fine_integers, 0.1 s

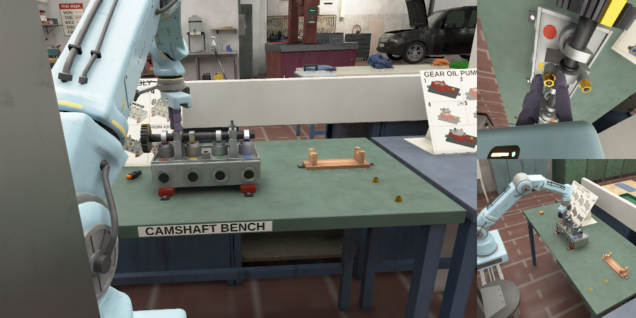R 672 -44 177, 0 0 -100, 89 46 0, 20. Base. Camera -208 -170 395, 94 -4 -34, -5 -100 -2
67162,-4433,17651,-16351,-26792,8,1976,0,0,0

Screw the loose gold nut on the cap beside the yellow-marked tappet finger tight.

66899,-4070,17651,-10035,-29742,17,1975,1,13,1
